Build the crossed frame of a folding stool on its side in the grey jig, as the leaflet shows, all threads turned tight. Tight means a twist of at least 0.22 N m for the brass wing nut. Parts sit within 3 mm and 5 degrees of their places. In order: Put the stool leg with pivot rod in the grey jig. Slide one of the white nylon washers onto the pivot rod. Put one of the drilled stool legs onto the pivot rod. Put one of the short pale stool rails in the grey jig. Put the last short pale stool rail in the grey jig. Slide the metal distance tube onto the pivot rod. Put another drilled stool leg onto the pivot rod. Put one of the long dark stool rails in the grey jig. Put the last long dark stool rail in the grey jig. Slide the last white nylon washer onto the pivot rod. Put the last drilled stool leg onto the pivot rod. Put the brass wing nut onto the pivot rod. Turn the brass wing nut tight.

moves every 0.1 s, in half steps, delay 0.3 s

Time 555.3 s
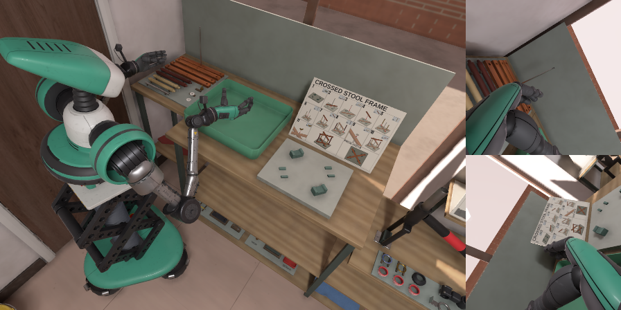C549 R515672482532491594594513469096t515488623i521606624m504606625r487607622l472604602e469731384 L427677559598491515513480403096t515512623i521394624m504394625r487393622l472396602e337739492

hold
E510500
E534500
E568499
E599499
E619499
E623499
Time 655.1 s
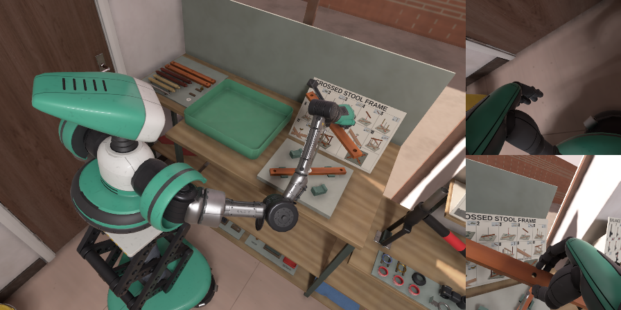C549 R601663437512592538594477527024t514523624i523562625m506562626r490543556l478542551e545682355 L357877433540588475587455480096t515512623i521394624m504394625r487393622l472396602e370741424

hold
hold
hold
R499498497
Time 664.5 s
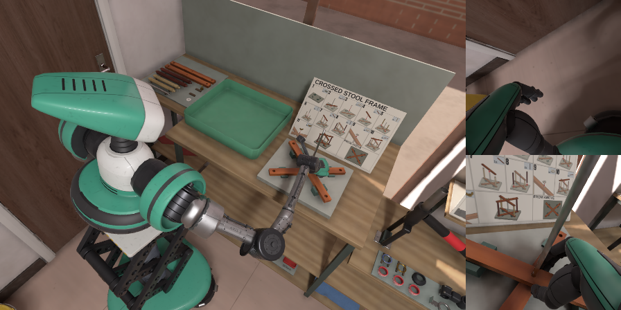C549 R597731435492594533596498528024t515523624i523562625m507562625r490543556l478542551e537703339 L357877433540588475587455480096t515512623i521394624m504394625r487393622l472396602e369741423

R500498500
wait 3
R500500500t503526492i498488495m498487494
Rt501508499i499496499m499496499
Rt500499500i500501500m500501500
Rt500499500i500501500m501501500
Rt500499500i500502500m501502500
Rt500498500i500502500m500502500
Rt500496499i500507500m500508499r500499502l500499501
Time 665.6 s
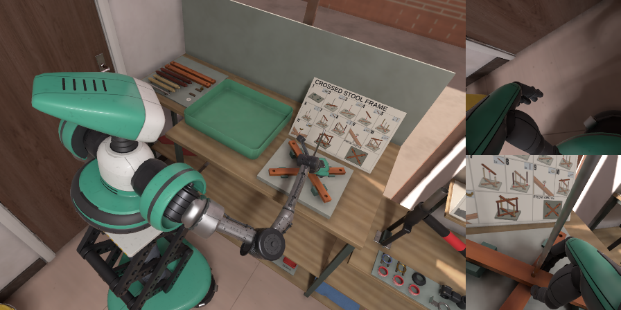C549 R597730435492594532596498528027t515521625i523563625m507563626r490543556l478542551e537702339 L357877433540588475587455480096t515512623i521394624m504394625r487393622l472396602e369741423

Rt500493499i500510500m500511499r500498504l500499504
Rt500497500m499509500r500496505l500499503
Rt500500501r500498506l501499505
R501494498t500503500i501502500m499501500r500500504l500500503
R502476490r500501503l500500503
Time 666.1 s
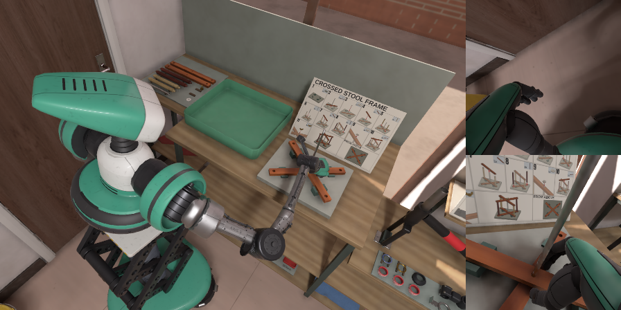C549 R597731435492594532596499528042t515516624i523572625m507573625r490542558l478541553e537702339 L357877433540588475587455480096t515512623i521394624m504394625r487393622l472396602e369741423

R505456478r500500502l500500502
R511444461502500501500r500500502
R507440449503500499500r500500502
R484442443503502497500l500500501
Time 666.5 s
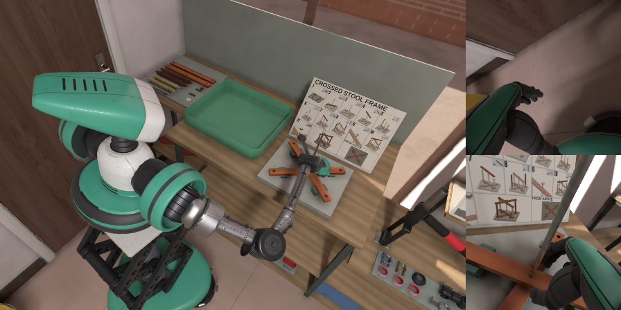C549 R598727434492594532596498528042t515518624i524575625m506575625r490541564l478540557e537702338 L357877433540588475587455480096t515512623i521394624m504394625r487393622l472396602e369741423

R451448452507502494500
R414466491509502491500
R395480535511502490500l501499501
R403484571511502490500
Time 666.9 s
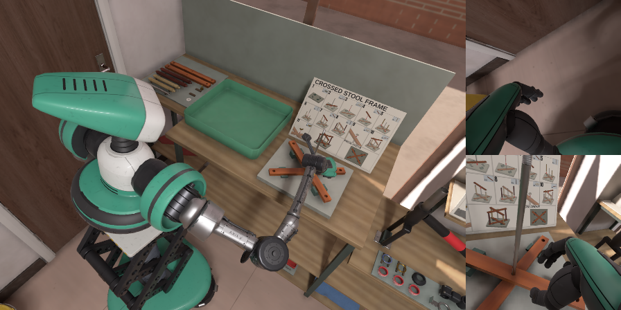C549 R596715423494594535596496527042t515518624i524575625m506575625r490540566l478540559e537695329 L357877433540588475587455480096t515512623i521394624m504394625r487393622l472396602e369741423

R418482593511500490500
R428476604511500490500
R431474607511502490500
R431472607512502488500
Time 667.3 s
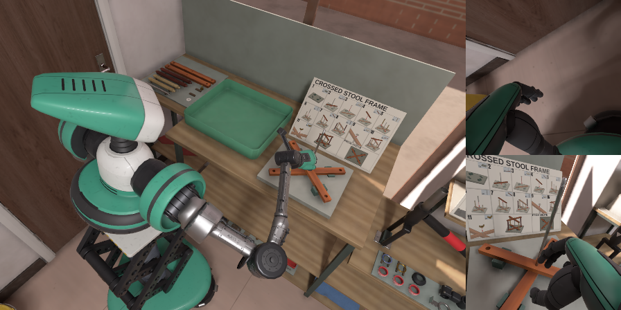C549 R577710432503591542596486525042t515518624i524575625m506575625r490540566l479539560e535692322 L357877433540588475587455480096t515512623i521394624m504394625r487393622l472396602e369741423

R433474608512500488500
R433474606512500488500e493522610
R433474606512502488500e487514608
R434474604512502488500e478508608
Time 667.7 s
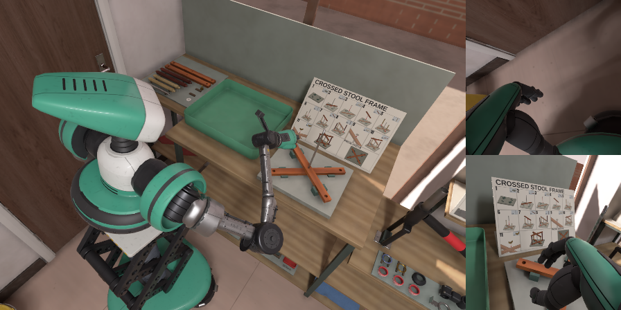C549 R562704454511586550595476522042t515518624i524575625m506575625r490540566l479539560e537705345 L357877433540588475587455480096t515512623i521394624m504394625r487393622l472396602e369741423

R435474603512502488500e474504604
R438476597512502488500e471496596
R443478589511502490500e467492584
R452478575510502491500e469490571 Le503500503
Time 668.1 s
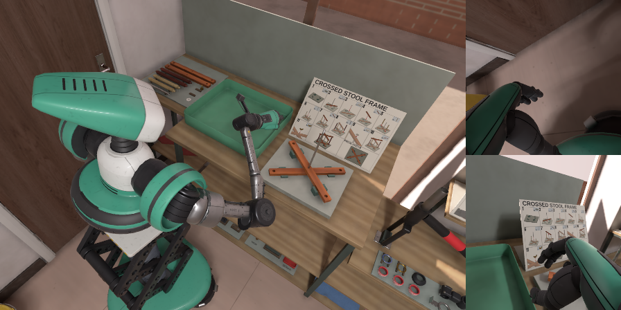C549 R549698477518580557592466518042t515518624i524575625m506575625r490540566l479539560e534709369 L357877433540588475587455480096t515512623i521394624m504394625r487393622l472396602e369741423

R459484563510500493500e472490558
R469488550507500494500
R478490536504500495500
R488494517503500497500
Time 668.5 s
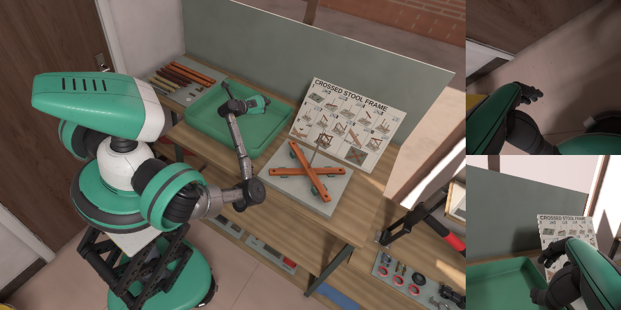C549 R538694495525574562590459514042t515518624i524575625m506575625r490540566l479539560e527707388 L357877433540588475587455480096t515512623i521394624m504394625r487393622l472396602e370741424

R496498505
hold
hold
hold
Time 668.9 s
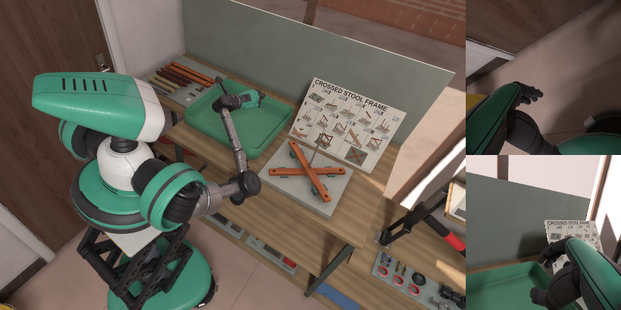C549 R534692502527572564589456512042t515518624i524575625m506575625r490540566l479539560e523706395 L357877433540588475587455480096t515512623i521394624m504394625r487393622l472396602e369741423

hold
hold
R502500501
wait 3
B502502504
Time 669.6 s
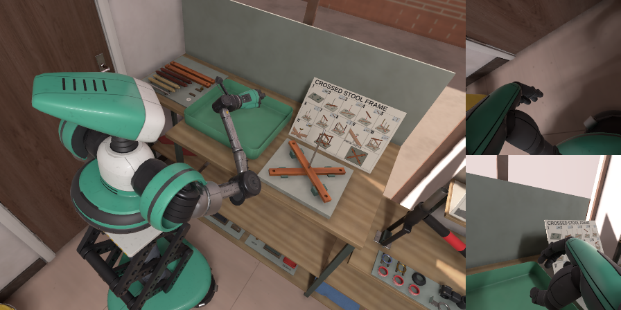C549 R534692502527571565589456512042t515518624i524575625m506575625r490540566l479539560e523706395 L357877433540588475587455480096t515512623i521394624m504394625r487393622l472396602e369741423

B505508514
B510516527
B515523541
B520530553
B523536562
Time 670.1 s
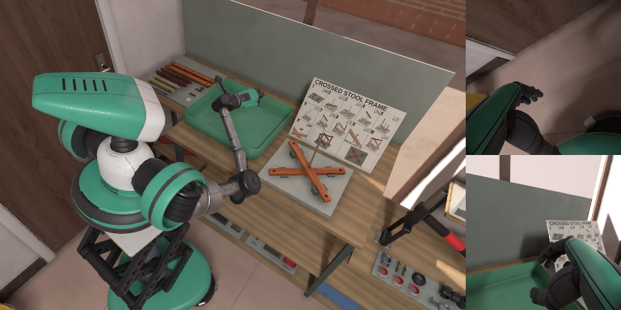C549 R533692503526571565589456513042t515518624i524575625m506575625r490540566l479539560e522706398 L357877433540588476587455481096t515512623i521394624m504394625r487393622l472396602e368741424

B525540569
B525542574
B526543576
B526543574
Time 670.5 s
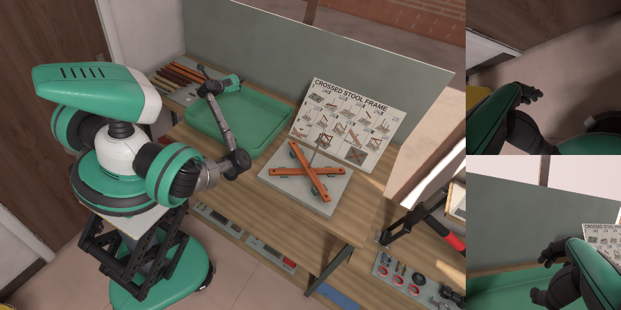C549 R507692534515571568586456527042t515518624i524575625m506575625r490540566l479539560e514706426 L344877437543588482589455495096t515512623i521394624m504394625r487393622l472396602e357741429

B525540570
B522536563
B519530553
B516524541
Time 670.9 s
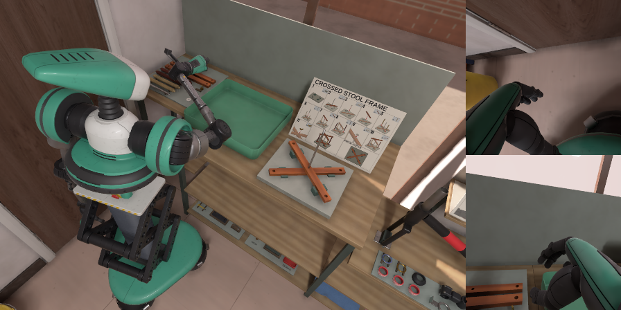C549 R463692569500572570578456545042t515518624i524575625m506575625r490540566l479539560e493706465 L326877438546588492588455515096t515512623i521394624m504394625r487393622l472396602e340741433

B511516529
B505508515
hold
hold
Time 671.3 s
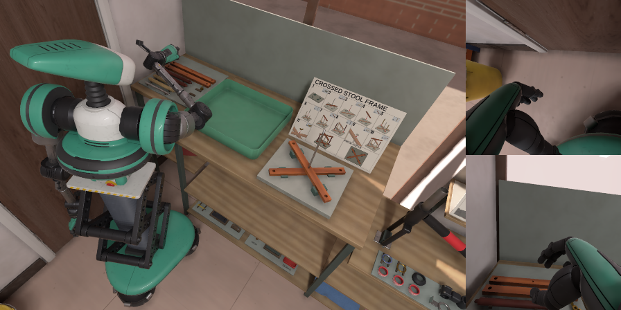C549 R426692588489572569569456557042t515518624i524575625m506575625r490540566l479539560e473706490 L312878436547588499585455528096t515512623i521394624m504394625r487393622l472396602e327741434

hold
hold
hold
hold
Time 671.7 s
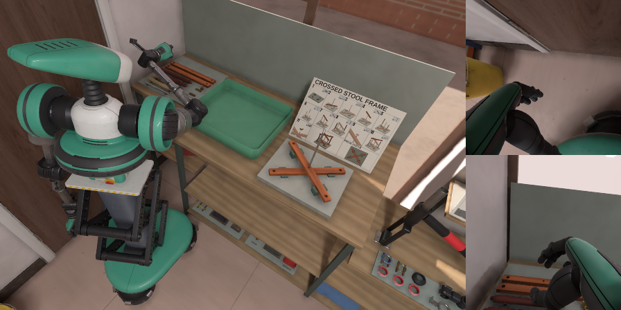C549 R421692589487571569568456558042t515518624i524575625m506575625r490540566l479539560e470706494 L310877435547588501584455531096t515512623i521394624m504394625r487393622l472396602e325741434

hold
R492502496491498497500t500503500i500496500m500496500
R481508493481498493500t500504501i500495500m500495500
R474518493472498490500i500495500m500495500
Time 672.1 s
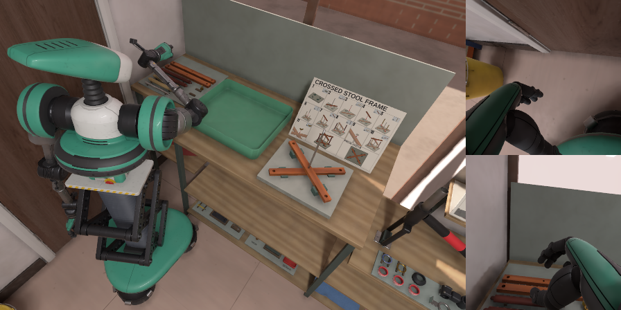C549 R420692590487572569568456559042t515518624i524575625m506575625r490540566l479539560e470706494 L310878436547588501584455531096t515512623i521394624m504394625r487393622l472396602e325741434

R475528495468496488500t500504500i500495500m500495500
R477550501462494486500t500505500i500496500m500496500
R480572506457494485500i499498500m500499500
R485584510460494486500t501513497i499494498m500495498r500500498l500500498
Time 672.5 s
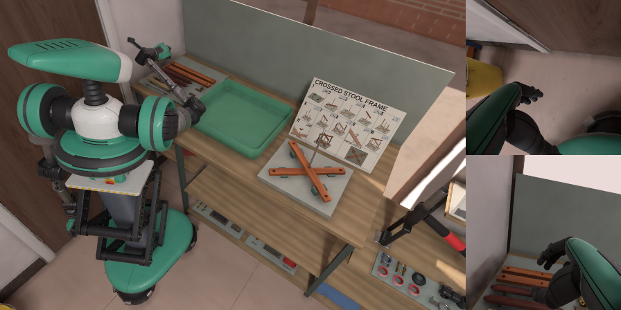C549 R418695588490580559565460564034t515521625i524571625m506571625r490540566l479539560e466704496 L310877436547588501584455531096t515512623i521394624m504394625r487393622l472396602e325741434

R490586511465494487500t500501500i500499500m500499500r499500500l500500499e474492508
R495578511475494490500t501508498i500496499m500496499r500500499
R497566507485496495500t499496501i500502501m500501501r500500501l500500501
R499554503492498498500
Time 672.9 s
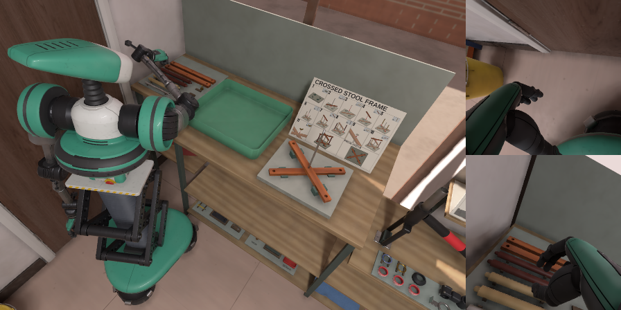C549 R414709588497594534559474577024t515528624i523566625m506567625r490540566l479539559e458702498 L310877436547588501584455531096t515512623i521394624m504394625r487393622l472396602e325741434

R500540500m500502501
R500522500
hold
R500498500
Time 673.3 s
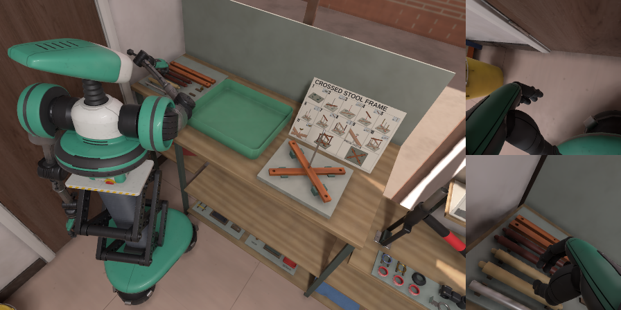C549 R413724589501598520555483582021t515530624i523565625m506565625r490540566l479539559e455702498 L310877436547588501584455531096t515512623i521394624m504394625r487393622l472396602e325741433

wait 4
R498498501
hold
hold
hold
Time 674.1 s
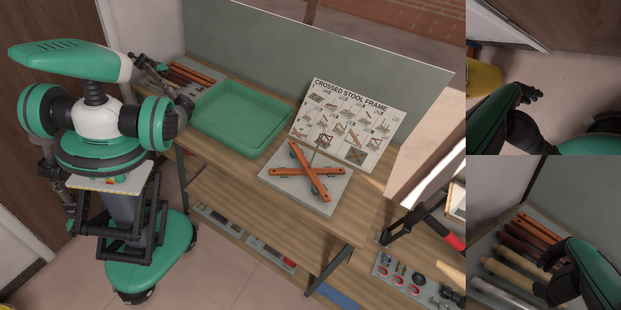C549 R413727589501598520555483582023t515528624i523566625m506566625r490540566l479539559e455704498 L310877436547588501584455531096t515512623i521394624m504394625r487393622l472396602e325741433

R503518501
R504536502500502500500
R505540504
R502534503
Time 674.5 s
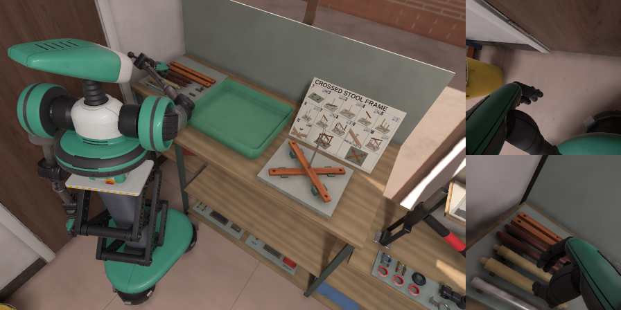C549 R413727590501598520555483582023t515528624i523566625m506566625r490540566l479539559e455703498 L310877436547588501584455531096t515512623i521394624m504394625r487393622l472396602e325741433

R501528502
R500524500
R500518500
R502516499
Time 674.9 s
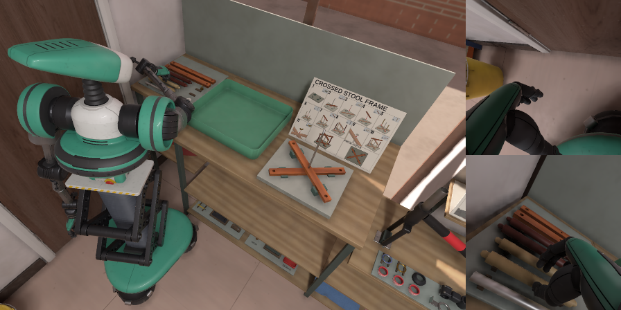C549 R413735590501598520556483581023t515528624i523566625m506566625r490540566l479539559e454706497 L310877436547588501584455531096t515512623i521394624m504394625r487393622l472396602e325741433

R502510499
Rt501501500
hold
Rm500502501
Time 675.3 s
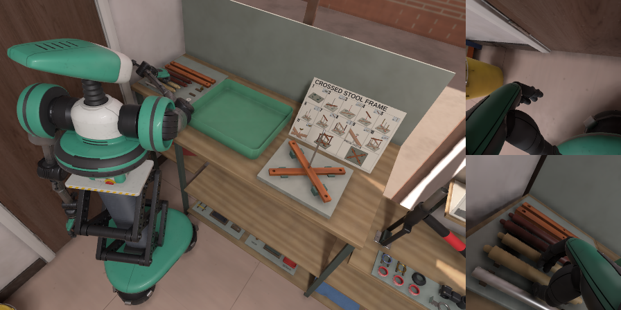C549 R413738590501598520556483581024t515527624i523566625m506565625r490540566l479539559e454707496 L310877435547588501584455531096t515512623i521394624m504394625r487393622l472396602e325741433

hold
R500496500
R500488500m500503501
R500490500
R499498498m500500499
R499506498m500499500
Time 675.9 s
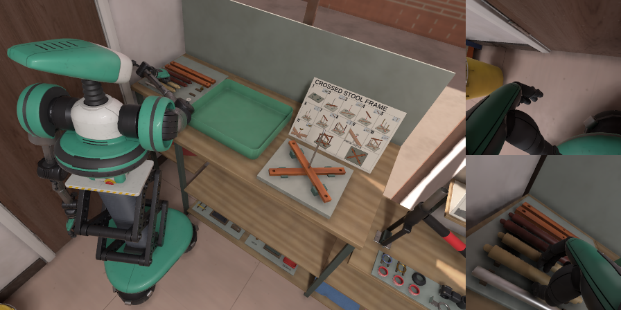C549 R413738590501598520556482581024t515527624i523566625m506566625r490540566l479539559e454707496 L310877436547588501584455531096t515512623i521394624m504394625r487393622l472396602e325741433

R500508500m500499500
R500508500
R502506499
hold
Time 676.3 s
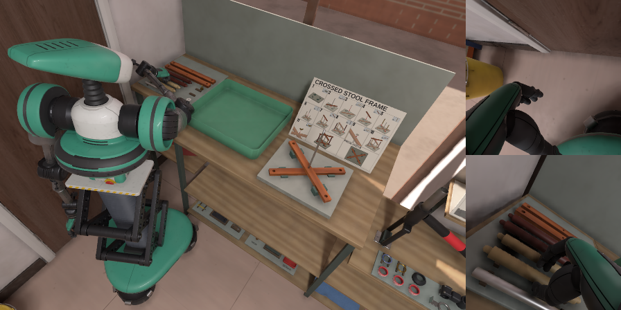C549 R413738590501598520556483581024t515527624i523566625m506567625r490540566l479539559e454707496 L310877436547588501584455531096t515512623i521394624m504394625r487393622l472396602e325741433

hold
hold
Rt500504500i500495500m500495500
hold
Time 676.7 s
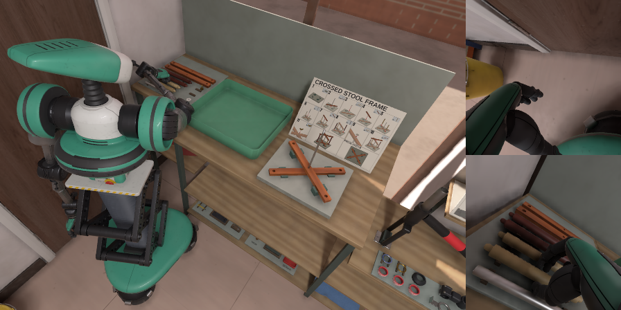C549 R413738590501598520556482581024t515527624i523566625m506566625r490540566l479539559e454708496 L310877435547588501584455531096t515512623i521394624m504394625r487393622l472396602e325741433

Rt500504500i500495500m500495500
R501502502t500505499i500497499m500498499
Rt501519494i499491497m499492496r500500498l500500498e504494502
Rt503532486i498485494m499486493r500500497l501500497
R500490500t504535483i497483493m499484492
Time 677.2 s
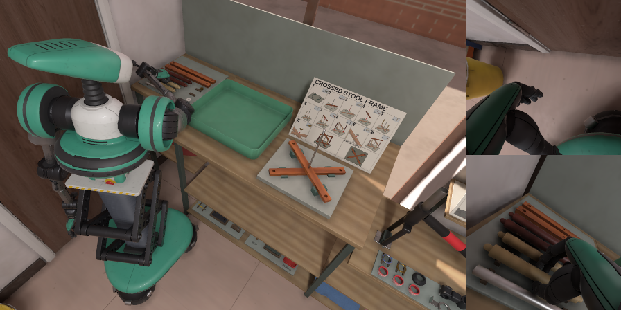C549 R413739590501598520556483581019t515529625i524563626m506563626r490540566l479539559e454708496 L310877436547588501584455531096t515512623i521394624m504394625r487393622l472396602e325741433

R501466497t504535484i497483493m499483492r500500497l501501497
R504440495i497482493r500500497
R510426493501498497500l500500498
R530428487500494488500r500500497l500500498
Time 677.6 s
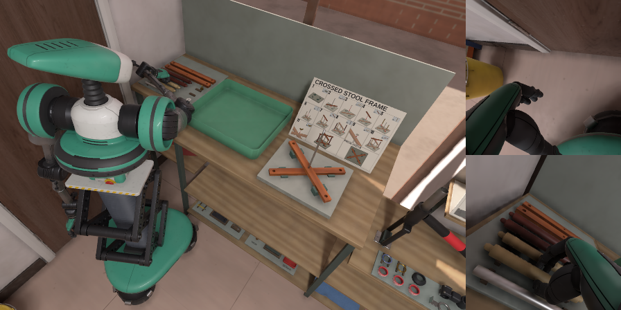C549 R413738590501598520556483581016t515531624i524562625m506562625r490540563l479539557e455707496 L310877436547588501584455531096t515512623i521394624m504394625r487393622l472396602e325741434

R562444478498490475500
R588458473496486469500r500501497l500501498e576488491
R596466471495482467500e584488483
R596470468496482464500e586488477
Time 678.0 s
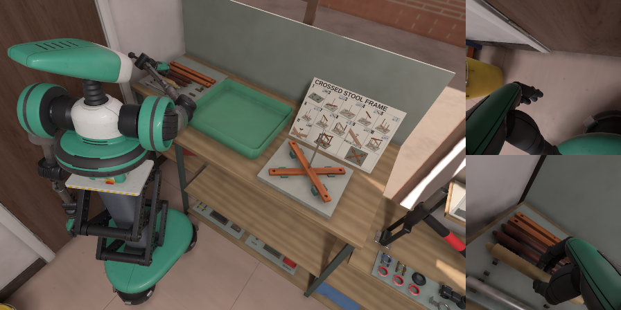C549 R415726589503598520555481582015t515531624i523562625m505562625r490540561l479540555e458703498 L310877436547588501584455531096t515512623i521394624m504394625r487393622l472396602e325741434

R595474466496484464500r499501498l500501499
R596472468496484464500
R596472468496484464500
R596474468496484464500r500502499l500500499
